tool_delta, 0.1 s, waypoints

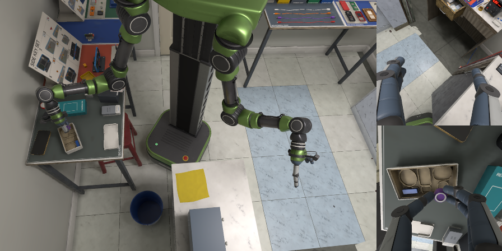R -586 1252 616, -1 100 0, -50 0 87, 19, tips 0 -18 145, 12 16 145, -12 20 147. L 601 1086 337, 46 77 -45, -63 -7 -77, 126, tips 0 75 145, 12 -74 147, -12 -74 147. Base. Camera 1332, 6 89 46, 100 -6 0

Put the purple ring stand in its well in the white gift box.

R498499506501499500486t500506498i500498499m500491498 L499500500500500500500 B500500500
